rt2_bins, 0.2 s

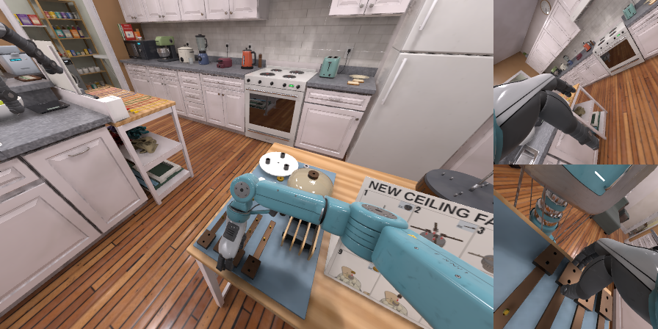R 383 35 27, 6 -3 -100, -87 50 -7, 44, tips 15 15 125, 21 75 125, 4 75 125. L 505 394 467, 34 1 -94, -94 -5 -34, 96, tips 15 12 123, 21 -106 124, 4 -106 125. Base. Head 0 39. Camera 174 0 544, 78 0 -63, 0 -100 0

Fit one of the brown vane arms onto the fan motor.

0 129 127 141 128 128 127 176 128 128 128 128 128 128 128 128 128 128 128 128 128 128 128 0 128 128 128 128 128 128 128 128 128 128 128 128 128 128
